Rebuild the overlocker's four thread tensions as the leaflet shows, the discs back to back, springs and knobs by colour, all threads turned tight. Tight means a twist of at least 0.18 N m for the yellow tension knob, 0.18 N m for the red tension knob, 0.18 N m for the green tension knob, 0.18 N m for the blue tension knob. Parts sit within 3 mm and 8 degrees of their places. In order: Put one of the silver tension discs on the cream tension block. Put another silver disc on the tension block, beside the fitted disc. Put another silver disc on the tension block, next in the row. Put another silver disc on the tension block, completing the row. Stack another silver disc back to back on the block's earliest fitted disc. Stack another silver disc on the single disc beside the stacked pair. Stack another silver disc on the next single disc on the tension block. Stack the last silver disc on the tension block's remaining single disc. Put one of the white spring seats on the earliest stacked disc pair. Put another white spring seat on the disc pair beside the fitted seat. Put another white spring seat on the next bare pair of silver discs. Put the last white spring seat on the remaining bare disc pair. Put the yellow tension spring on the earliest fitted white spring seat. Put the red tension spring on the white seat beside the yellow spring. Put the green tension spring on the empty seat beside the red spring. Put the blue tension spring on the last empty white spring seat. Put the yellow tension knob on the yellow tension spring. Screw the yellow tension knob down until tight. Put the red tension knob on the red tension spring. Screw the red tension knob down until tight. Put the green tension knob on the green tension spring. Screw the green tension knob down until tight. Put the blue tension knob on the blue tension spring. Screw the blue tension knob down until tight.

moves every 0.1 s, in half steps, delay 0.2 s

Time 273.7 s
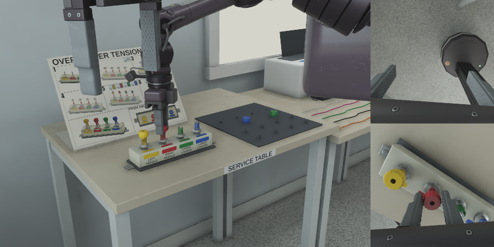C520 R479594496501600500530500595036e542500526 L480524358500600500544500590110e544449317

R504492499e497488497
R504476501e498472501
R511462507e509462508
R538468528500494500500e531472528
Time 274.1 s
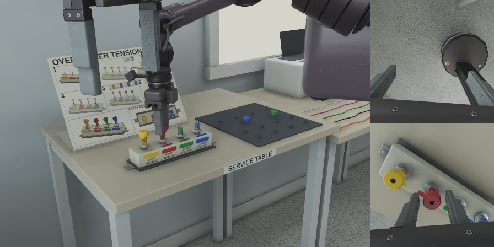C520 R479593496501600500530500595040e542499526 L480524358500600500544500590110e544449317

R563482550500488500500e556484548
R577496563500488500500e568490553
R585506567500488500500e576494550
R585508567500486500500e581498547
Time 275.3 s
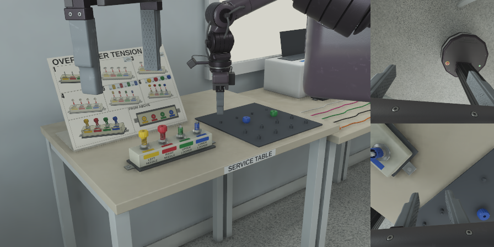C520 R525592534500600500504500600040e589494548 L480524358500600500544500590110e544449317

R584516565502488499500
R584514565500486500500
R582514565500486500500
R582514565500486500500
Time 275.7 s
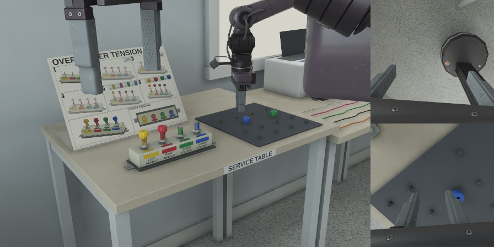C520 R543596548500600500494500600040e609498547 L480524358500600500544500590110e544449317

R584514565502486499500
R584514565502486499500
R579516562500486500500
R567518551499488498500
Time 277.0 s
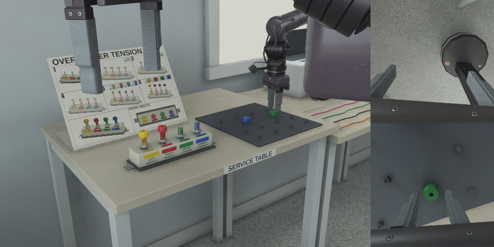C520 R576606575500600500472500596040e631503540 L480524358500600500544500590110e543449317

hold
hold
R501500498
R502510499
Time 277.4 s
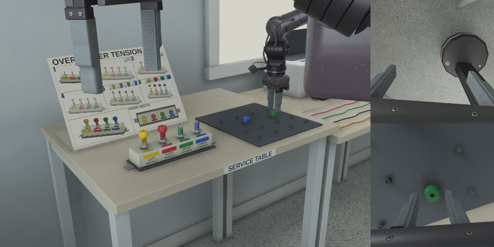C520 R576606575500600500472500596040e631503540 L480524358500600500544500590110e543449317

R504518499
R501516498
R499510498
hold
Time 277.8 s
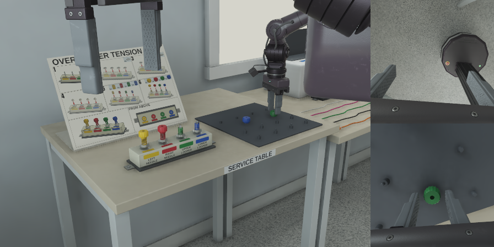C520 R576609575500600500472500596040e630502540 L480524358500600500544500590110e543449317

hold
hold
R501498498500500500461
hold
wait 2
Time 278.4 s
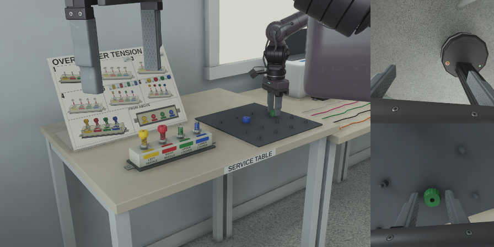C520 R576610575500600500472500596040e630502541 L480524358500600500544500590110e543449317

hold
hold
R501488498
R501470498
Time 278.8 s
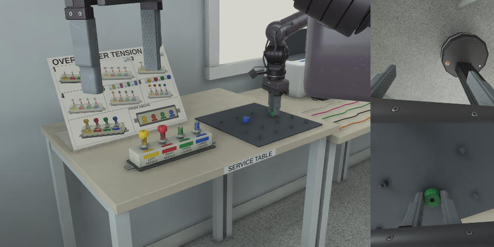C520 R576610575500600500472500596025e629502541 L480524358500600500544500590110e543449317

R490458488500476500500
R471452471500430500500
R450458459500400500500
R436472446500392500500
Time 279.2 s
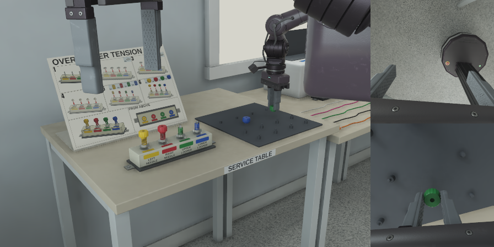C520 R574603573500600500458500591025e632502540 L480524358500600500544500590110e543449317

R429482438499390498500
R427482438499390498500
R427482438498392501500
R429484438498392501500e444490521
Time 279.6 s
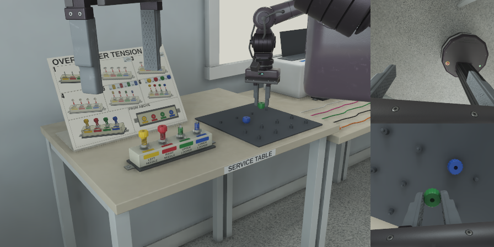C520 R560597562501600500405501530025e626501542 L480524358500600500544500590110e543449317

R429484438499390502500e437488521
R429484438501390502500e432488516
R429484438500392500500e424488512
R427482438500392500500e419484510
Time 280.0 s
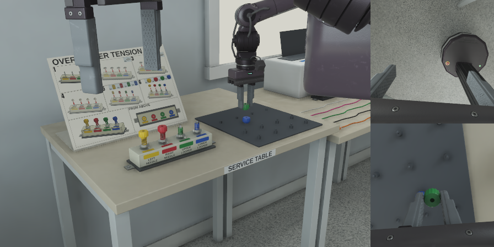C520 R544594548500600500414500448025e614499546 L480524358500600500544500590110e543448317

R430482440498390501500e416484504
R430482440498390501500e416484500
R429484438498392501500e410482493
R429486438501392502500e413482488
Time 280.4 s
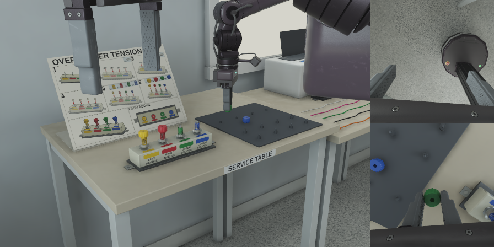C520 R527591535501600500482500402025e597496549 L480524358500600500544500590110e543448317

R430488440501392502500e411482481
R430490440500392500500
R429490438498390501500
R427492438498390501500
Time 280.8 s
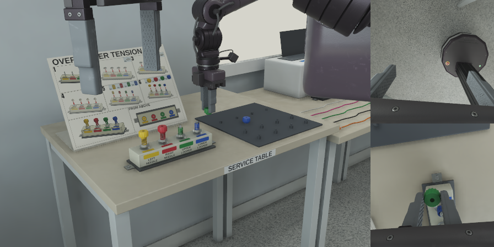C520 R511588521500600500560500420025e578492546 L480524358500600500544500590110e544449317

R435498444500390500500
R446502453501390502500e431484458
R463508467499404502500e450484465
R482514482498426501500
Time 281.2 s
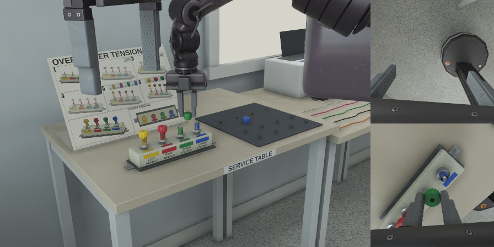C520 R496587508501600500600499492025e559489538 L480524358500600500544500590110e544449317

R494512493500452500500
R500504500
R502500501500496500500
hold
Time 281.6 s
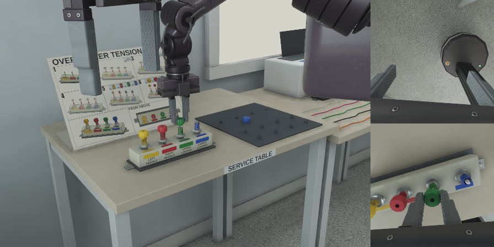C520 R491590504500600500592499540025e551486533 L480524358500600500544500590110e544449317

hold
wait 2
R505500503
hold
hold
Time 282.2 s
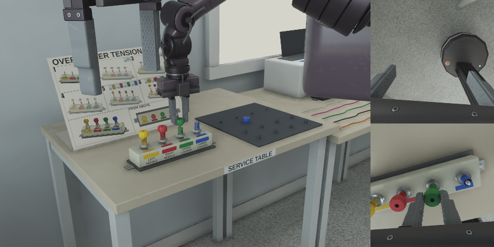C520 R491590504501600500591499540025e551486533 L480524358500600500544500590110e544449317

R502498501
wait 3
R502502501
R504506501
R504508499
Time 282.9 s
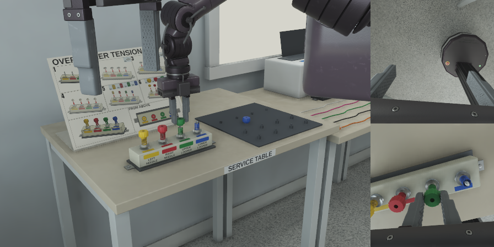C520 R492590505501600500592499540025e551486533 L480524358500600500544500590110e544449317

R502506499
hold
hold
hold
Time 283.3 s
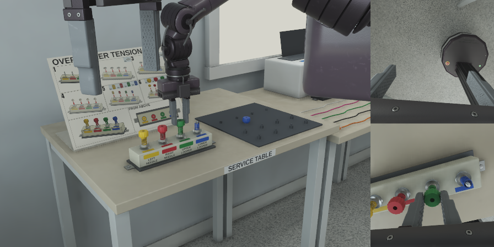C520 R492591505501600500592499540025e551487533 L480524358500600500544500590110e544449317

R504502501500548500500
R504502501500598500500
R504502501500616500500
R504502501501616502500
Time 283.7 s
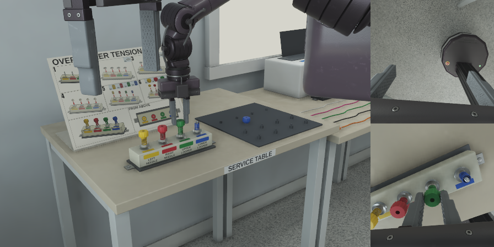C520 R492591505501600500599499516025e551488533 L480524358500600500544500590110e544449317

R502502501501618502500
R502502501500618500500
R502502501500616500500e498504499
R504502501500616500500
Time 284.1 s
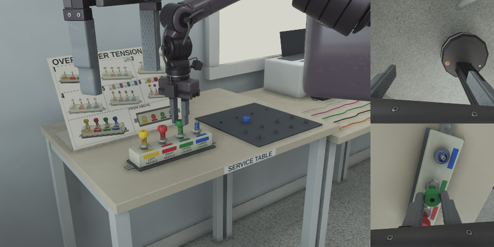C520 R492591505500600500575500434025e553494535 L480524358500600500544500590110e544449317

R504502501500618500500e497498497
R504502501500616500500
R504502501502616499500e494498495
R504502501500616500500
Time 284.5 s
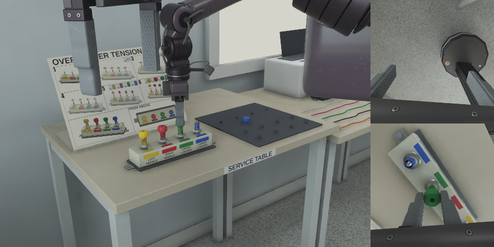C520 R492591505500600500496500400025e553495535 L480524358500600500544500590110e544449317

R504502501500616500500e494498495
R504502501502616499500
R504504501502616499500e495502497
R504504501500616500500e498500499
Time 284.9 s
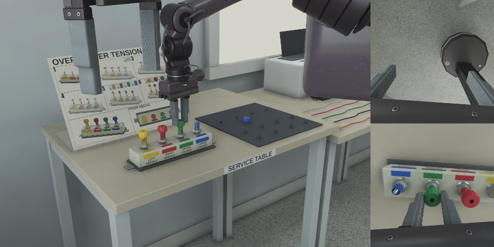C520 R492591505500600500420500440025e553495535 L480524358500600500544500590110e544449317

R504504501500616500500e498500499
R504504501500616500500e498502499
R504504501500616500500
R504504501500616500500e497506497
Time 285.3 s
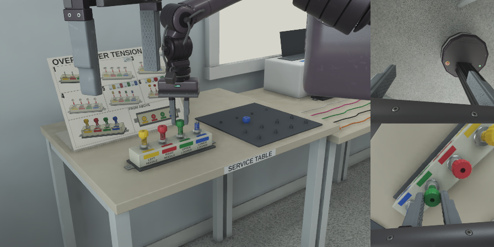C520 R492591505500600500403500524025e553495535 L480524358500600500544500590110e544448317

R504504501500616500500e498498499
R504504501500616500500e494494495
R502504501500616500500
R502504501500616500500e498504499
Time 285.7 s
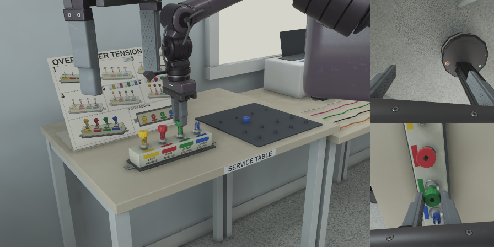C520 R492591505500600500457500590025e553495535 L480524358500600500544500590110e544449317

R502504501500616500500
R504504501500608500500e500512500
R504504501500566500500
R504504501500522500500
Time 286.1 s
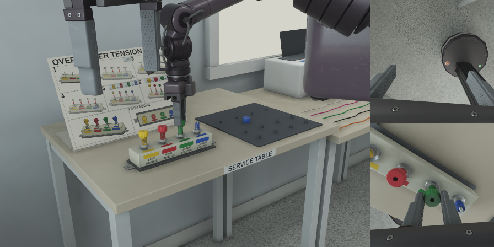C520 R492591505500600500542500591025e553496535 L480524358500600500544500590110e544449317

hold
hold
R502500501500500500500
hold
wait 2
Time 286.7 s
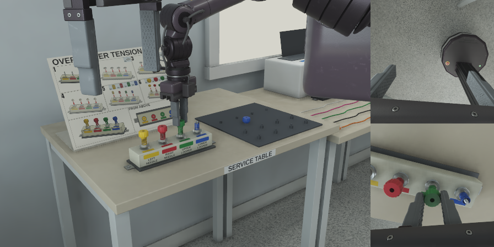C520 R492591505500600500559500581025e553496536 L480524358500600500544500590110e544449317

hold
hold
hold
hold
R502498501500500500511
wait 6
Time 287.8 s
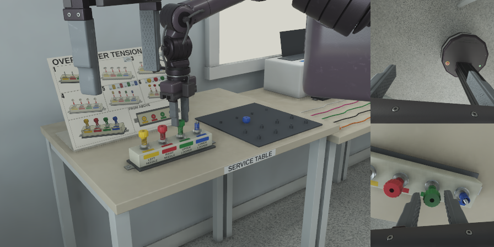C520 R492591505500600500559500580036e553496536 L480524358500600500544500590110e544449317

R504502499500468500500
R504504499500420500500
R502502501500392500500e494480495
R502500501500386500500
R502500499500386500500e488476489
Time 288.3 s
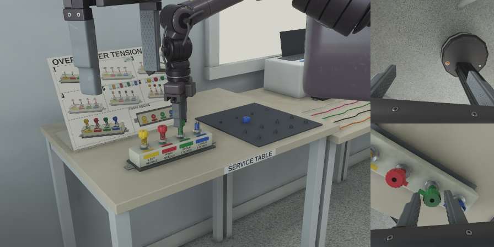C520 R492592505501600500524500597036e553496535 L480524358500600500544500590110e544449317

R502500499498384501500
R502500501498384501500
R504500501500384500500e490474488
R502500501501384502500
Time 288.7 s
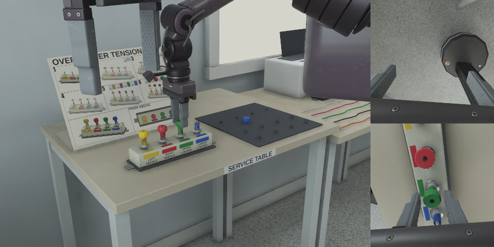C520 R492592505500600500440501580036e552490534 L480524358500600500544500590110e544449317

R502500499500384500500
R502500499500386500500e491490490
R502498499500386500500e497498497
R504500501500384500500
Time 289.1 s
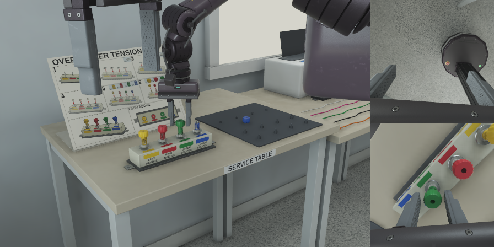C520 R492592505500600500400500504036e550485531 L480524358500600500544500590110e544449317

R502500501500384500500e498502499
R502498501498384501500
R502500501498384501500e501504502
R502500501501384502500e498508501
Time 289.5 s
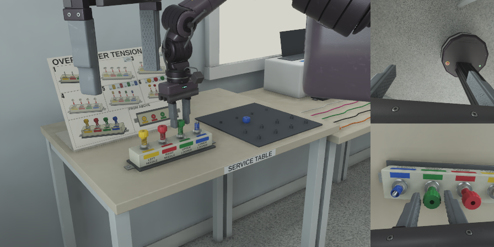C520 R492593505501600500434501425036e550484531 L480524358500600500544500590110e544449317

R502502501500386500500e498502499
R502500501500384500500e498502499
R502498499500384500500e498502499
R504500499500384500500e498508501
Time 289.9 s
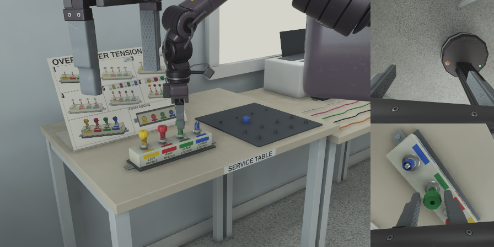C520 R492593505500600500516500401036e550484531 L480524358500600500544500590110e544449317

R502500501498384501500e498504499
R502500501498384501500e497500497
R502500501500384500500e498504499
R504500501500386500500
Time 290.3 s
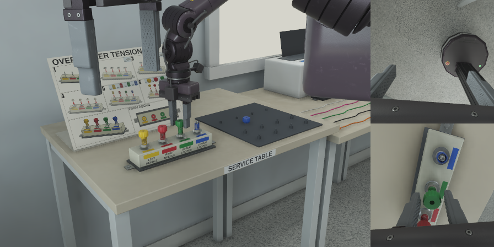C520 R492593505500600500587500450036e550485531 L480524358500600500544500590110e544449317

R502500501500386500500
R502498499500414500500
R502498499500462500500
hold
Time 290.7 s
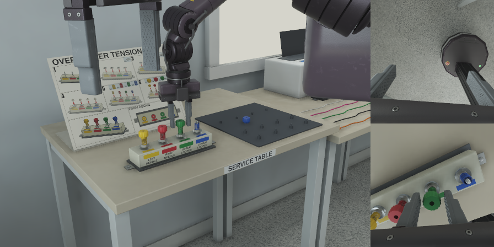C520 R492593505500600500595500532036e549483530 L480524358500600500544500590110e544449317

R502500501500500500500
R502500501500500500464
hold
hold
hold
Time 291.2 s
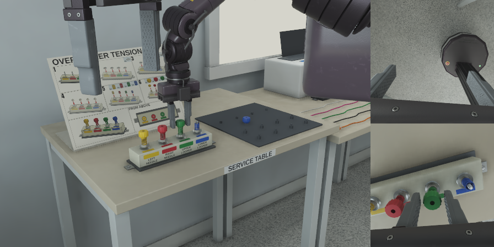C520 R492593505500600500591500541036e549482529 L480524358500600500544500590110e544449317

hold
hold
hold
R504498501500532500500
R504498501500578500500
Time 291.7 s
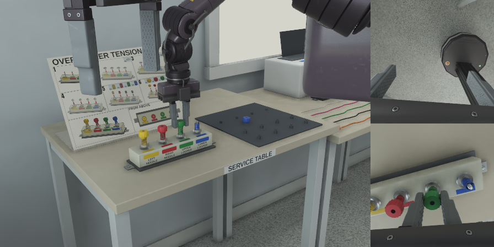C520 R492593505500600500591500541025e549482529 L480524358500600500544500590110e544449317

R504498501500606500500
R504498501500614500500
R502498501500616500500
R502498501500616500500
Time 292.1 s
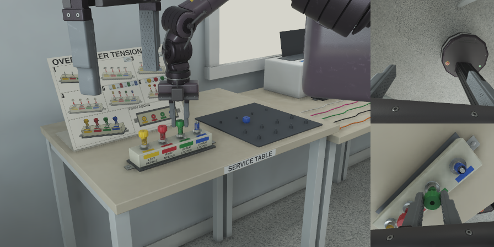C520 R492593505501600500598499481025e550485531 L480524358500600500544500590110e544449317

R502498501500616500500
R502498501500616500500
R502498501500616500500
R502498501502616499500e501520504
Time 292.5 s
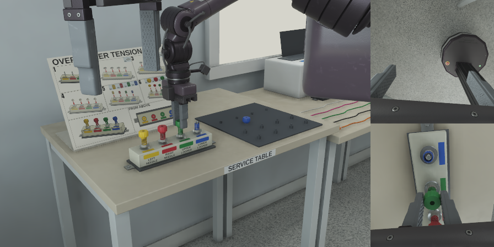C520 R492593505500600500547499412025e552492534 L480524358500600500544500590110e544449317

R502498501502616499500e498508501
R502498501500616500500e497500497
R502498501502616499500
R502498501502616499500e494502495
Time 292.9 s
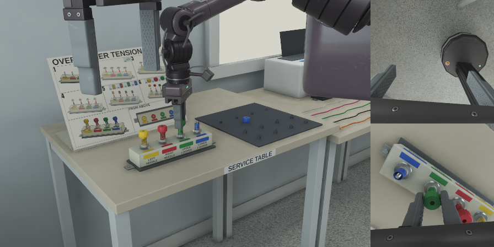C520 R492593505500600500461500408025e553496535 L480524358500600500544500590110e544449317

R502498501500616500500e498498499
R504498501500616500500e497494497
R504498501500614500500
R504498501500614500500e497502497
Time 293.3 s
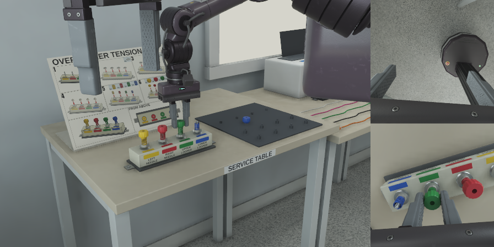C520 R492593505500600500404500472025e553497535 L480524358500600500544500590110e544449317

R504498501500616500500e494496495
R504498501500616500500e493496496 Le491492497
R504498501500616500500e495502497 Le492500500
R504498501500616500500e495504497 Le492504502
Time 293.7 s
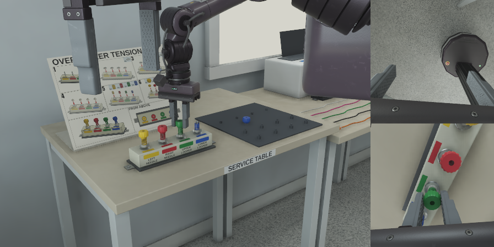C520 R492593505500600500417500556025e553497535 L480524358500600500544500590110e544448317

R504498501500616500500e497500497
R504498501500616500500e497500497
R504498501500616500500e498502499
R504498501500616500500
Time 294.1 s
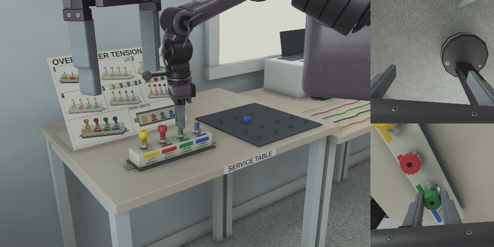C520 R492593505500600500491500600025e553496535 L480524358500600500544500590110e543449316

R504498501500586500500
R504498501500538500500
hold
hold
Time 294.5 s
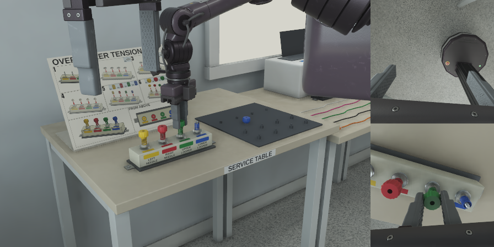C520 R492593505500600500558500581025e554499536 L480524358500600500544500590110e543449316

R504498501500500500511
hold
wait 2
R502498499500498500500
hold
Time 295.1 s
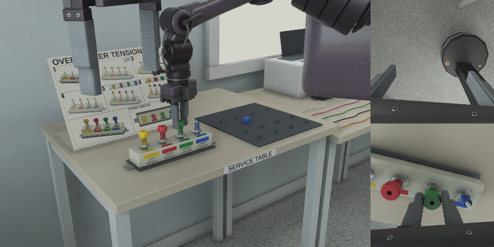C520 R492593505500600500560500580035e554499536 L480524358500600500544500590110e543449316

R501500502500488500500e495494497
R501500502500446500500
R502498499500404500500e492478494
R504498499498388501500
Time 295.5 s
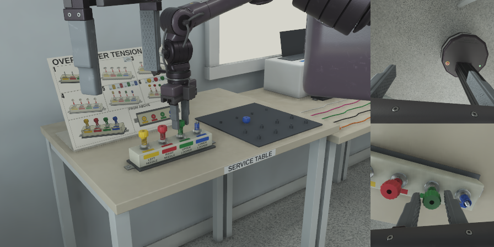C520 R492594505500600500556500583036e553498536 L480524358500600500544500590110e543449316

R504498501500384500500
R502500499500384500500e488472489
R502500499500384500500
R502498501500384500500
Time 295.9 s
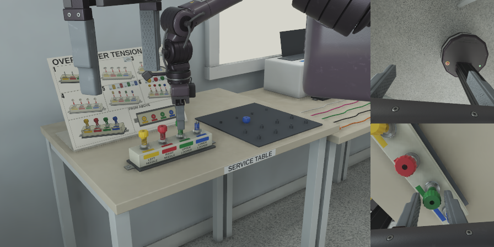C520 R492593505500600500480500598036e552494535 L480524358500600500544500590110e543449316

R504498501500384500500
R502498501500384500500e490472486
R502498501500386500500
R502498499500386500500e494490493
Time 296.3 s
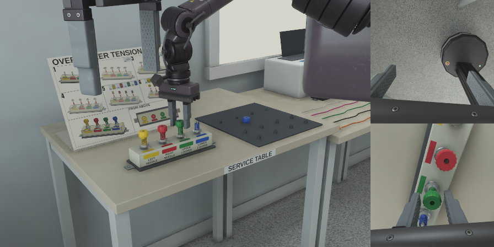C520 R492593505500600500411500546036e551488533 L480524358500600500544500590110e543449316

R504500499498384501500e501504502
R502500501498384501500
R502500501500384500500e498502499
R502498501500384500500e501504502
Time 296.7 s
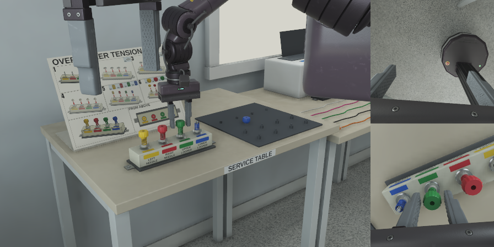C520 R492593505500600500408500461036e550485531 L480524358500600500544500590110e543449316

R504498501500384500500e498504499
R502498499500384500500e498502499
R502500499498384501500
R502500501498384501500e498502499
